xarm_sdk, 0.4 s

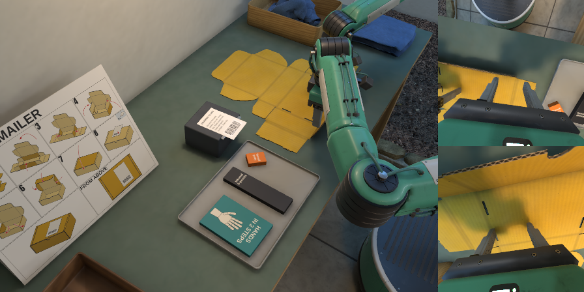R 652 4 22, 13 1 -99, -1 100 0, 70. L 546 225 96, -5 -10 -99, -1 99 -10, 55. Base. Camera 335 1044 838, 37 -56 -74, -82 -57 1
right.set_servo_cartesian([651.7, 4.3, 21.9, 179.7, 7.6, -179.5])
right.set_gripper_position(539)
left.set_servo_cartesian([546.0, 225.5, 96.0, -174.1, -2.7, -179.7])
left.set_gripper_position(428)
base.move(0.0, 0.0, 0.0)

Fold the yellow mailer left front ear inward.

right.set_servo_cartesian([651.2, 4.0, -0.3, 179.8, 7.6, -179.0])
left.set_servo_cartesian([512.0, 258.2, 50.4, -172.7, 1.9, -179.2])
left.set_gripper_position(466)
base.move(-0.1, -0.1, 0.0)
